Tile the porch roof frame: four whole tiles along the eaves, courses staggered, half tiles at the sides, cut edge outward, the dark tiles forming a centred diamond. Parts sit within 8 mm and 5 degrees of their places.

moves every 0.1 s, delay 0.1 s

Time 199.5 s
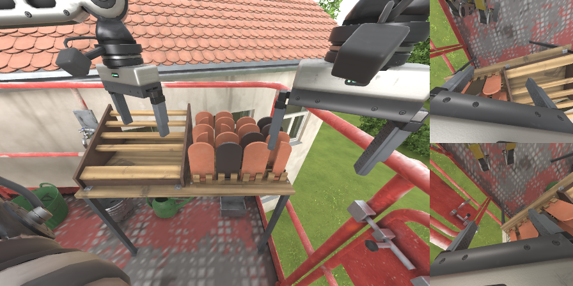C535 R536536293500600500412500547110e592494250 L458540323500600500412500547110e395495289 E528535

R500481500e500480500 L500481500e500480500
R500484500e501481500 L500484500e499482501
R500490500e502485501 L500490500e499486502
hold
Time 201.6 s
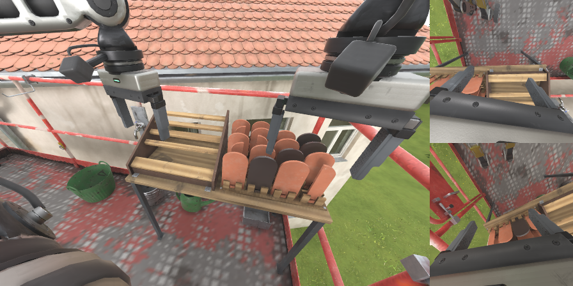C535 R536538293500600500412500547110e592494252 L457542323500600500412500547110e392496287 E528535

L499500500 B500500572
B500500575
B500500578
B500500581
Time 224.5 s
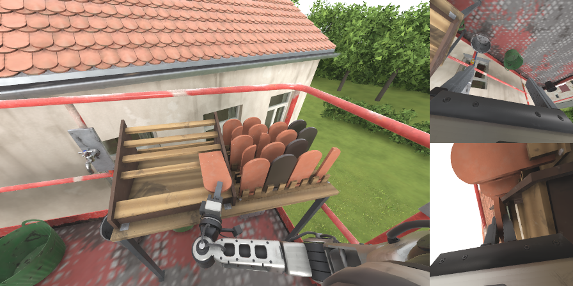C537 R503614336522498598499600502010e562601274 L369549268467593518426487435110e379507187 E479537

R502505498502500500540
R501502499502500500540
R501500500502500501540
R500498500502500501540
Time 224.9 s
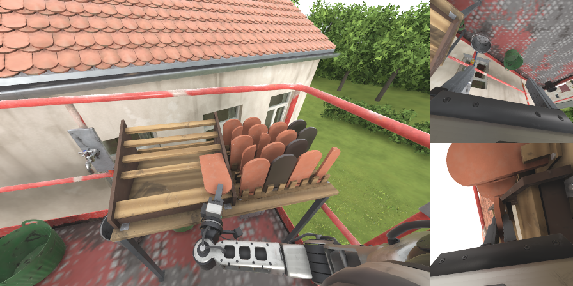C537 R504617336522498598499600502010e561601274 L369549268467593518426487434110e379507187 E479537

R500498500501500500540
R500498500501500500540
R501499500501500500534
hold
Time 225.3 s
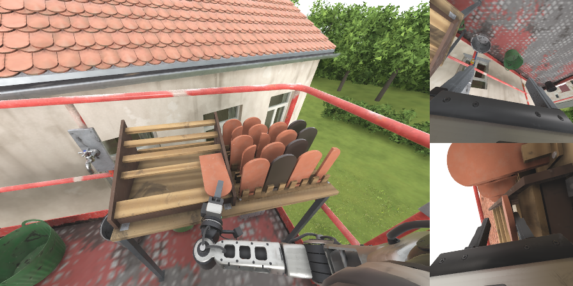C537 R504616336522498598498600503048e562601274 L369549268467593518426487434110e379507187 E479537

hold
hold
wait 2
R499508500492501498500
R499515499485501496500
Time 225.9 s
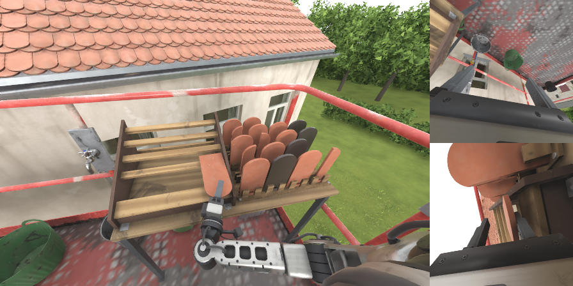C537 R504617336522497598499600503052e562601274 L369549268467593518426487434110e379507187 E479537

R500517491481500496500
R503515483481499496500
R505514477481500496500
R505511476482500497500e507501492
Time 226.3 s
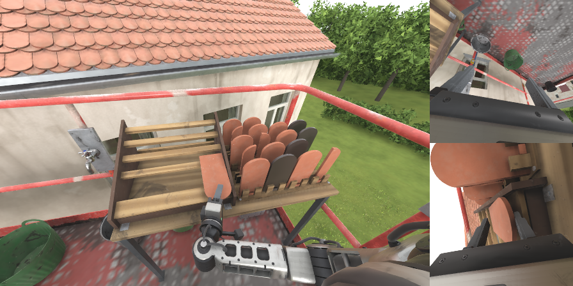C537 R504623333522520595504598479052e563602271 L369549268467593518426487434110e379507187 E479537

R503502484485497500500
R503491496487495503500
R505480506487493506500
R508471510486491507500
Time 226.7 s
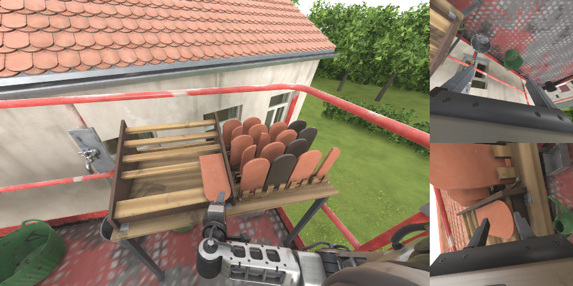C537 R506624327519541589506590457052e567601269 L369549268467593518426487434110e379507187 E479537

R512466513486489508500
R515464515486489508500
R518464516486490507500
R520465516486490506500
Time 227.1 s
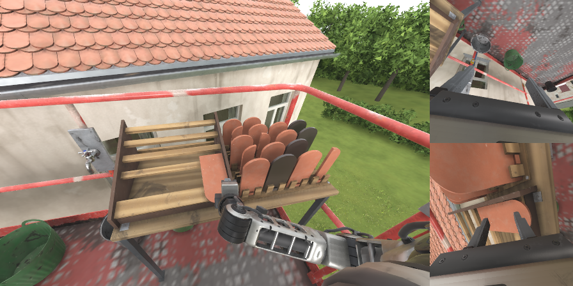C537 R511610332500560580504580440052e579595275 L369549268467593518426487434110e379507187 E479537

R523468515486491506500
R526471515487492506500
R529475515487492505500
R532477515486492505500
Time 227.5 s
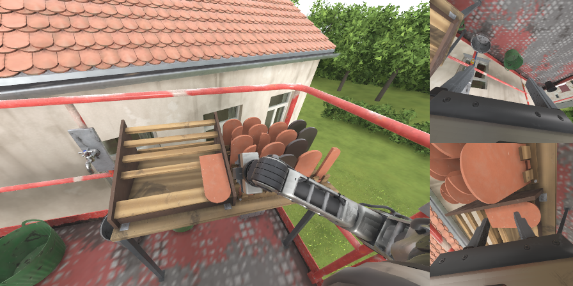C537 R519597338486573567506568427052e593583282 L369549268467593518426487435110e379507187 E479537

R538479515485493505500
R542480516484494504500
R546483516485494504500e521471494
R548486515485495504500e514480494
